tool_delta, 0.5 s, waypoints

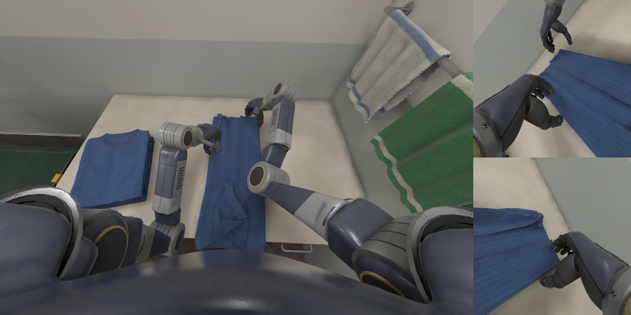R 83 561 527, 0 100 0, -62 0 79, 67, tips 15 7 125, 21 90 126, 4 88 125, -12 88 122, -28 90 109. L -95 533 360, 2 100 4, -39 4 -92, 54, tips 15 -13 125, 21 -82 126, 4 -83 125, -13 -84 122, -28 -86 109. Base. Head 3 60. Camera 1447, 0 87 50, 100 0 0

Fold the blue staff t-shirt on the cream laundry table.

R486510504500500511493t500502500i500496500m500497500r500497500l500498500 L472427511499500503494t500497500i500502500m500502500r500502500l500501500 B500500500
